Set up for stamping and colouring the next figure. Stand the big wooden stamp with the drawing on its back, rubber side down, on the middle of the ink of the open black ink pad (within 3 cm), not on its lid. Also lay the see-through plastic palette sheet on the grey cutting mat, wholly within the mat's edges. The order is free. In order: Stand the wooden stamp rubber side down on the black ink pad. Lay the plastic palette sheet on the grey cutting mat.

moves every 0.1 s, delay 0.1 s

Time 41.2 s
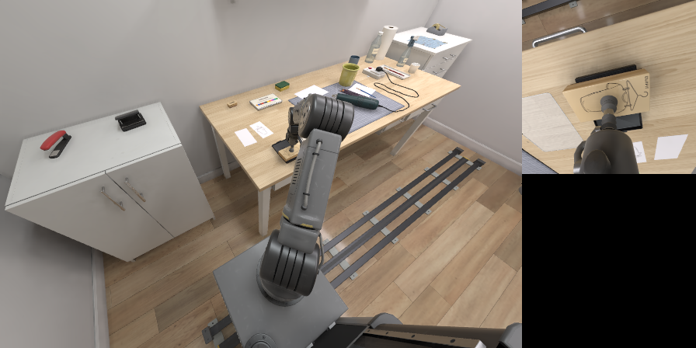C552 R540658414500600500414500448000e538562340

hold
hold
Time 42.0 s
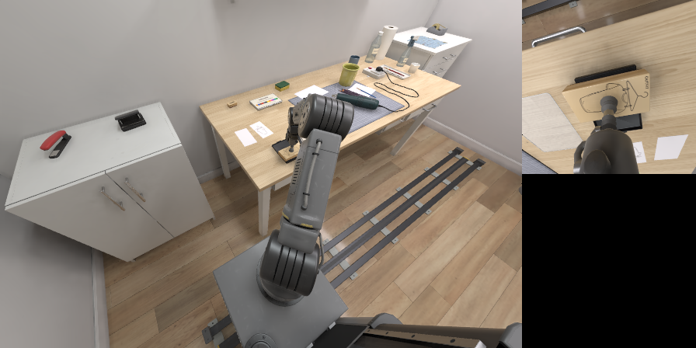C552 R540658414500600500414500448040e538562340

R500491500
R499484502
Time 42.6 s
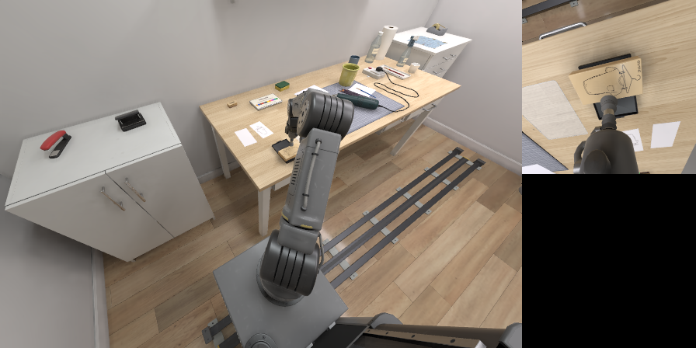C552 R538649418500600500414500448040e536560340

R483497528
R487500521
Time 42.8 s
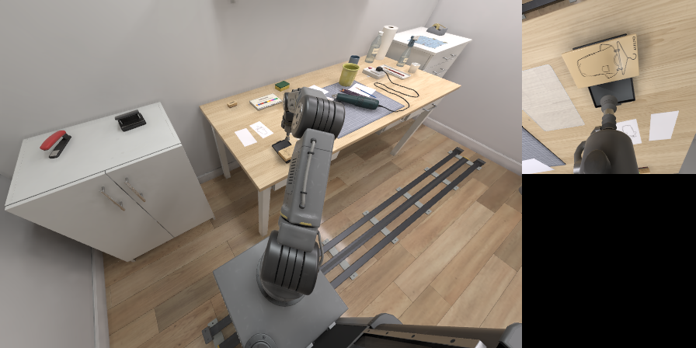C552 R534647424500600500414500448040e534564343

R492501513
R496500506
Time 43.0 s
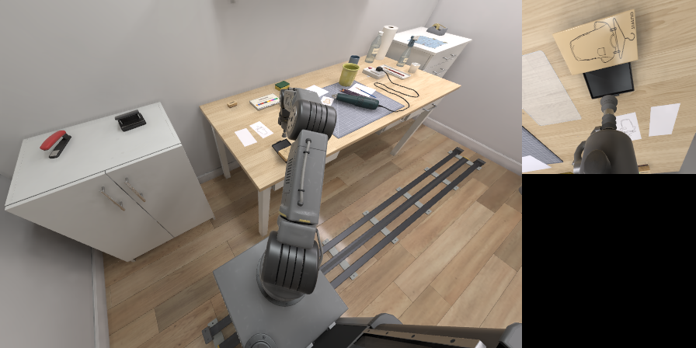C552 R530647430500600500414500448040e532570347

hold
hold
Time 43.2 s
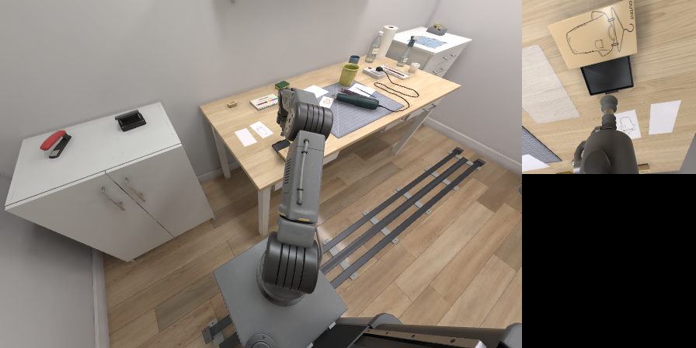C552 R530647431500600500414500448040e531570348

hold
B500496500
B500486500
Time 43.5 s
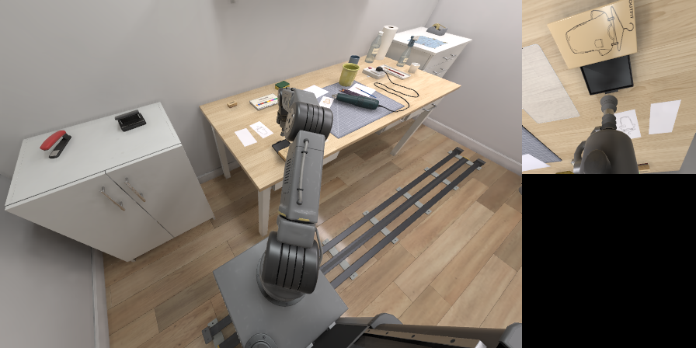C552 R530647431500600500414500448040e532570348

B500471500
B500458500
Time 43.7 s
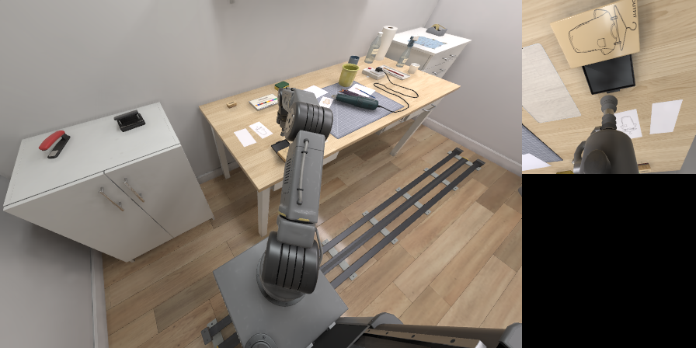C552 R530647431500600500414500448040e532570348

B500448499
B500442499
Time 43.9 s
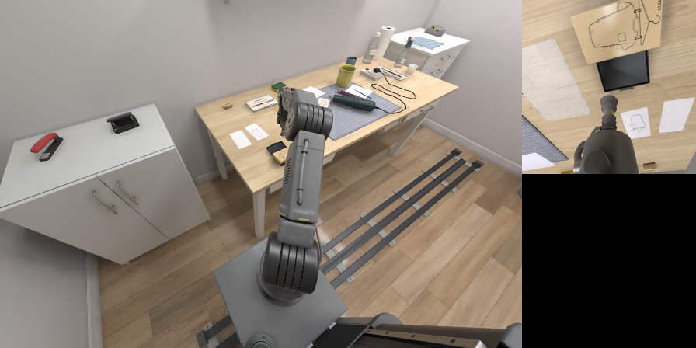C552 R530647431500600500414500448040e531570348

B500442500
B500447500
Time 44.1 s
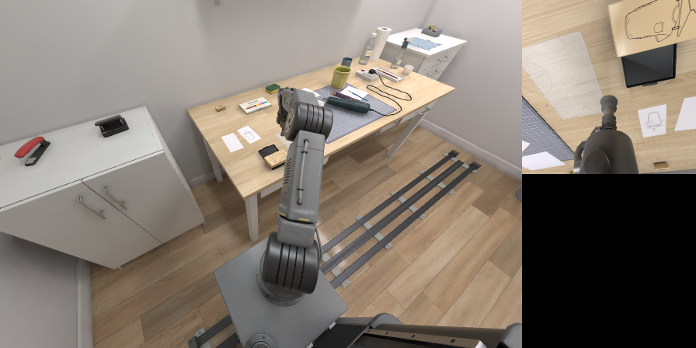C552 R530647431500600500414500448040e534570349

B500456500
B500467500
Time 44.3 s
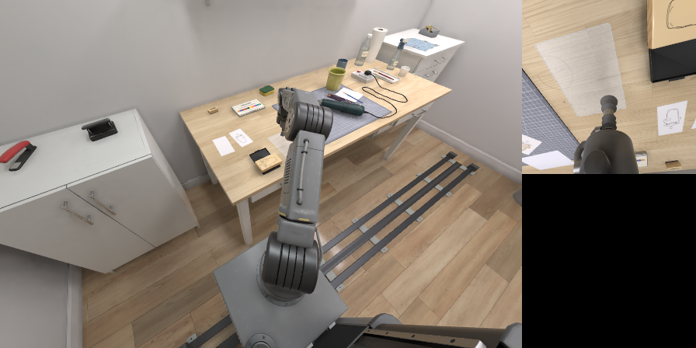C552 R530647431500600500414500448040e533570349

B500482500
hold
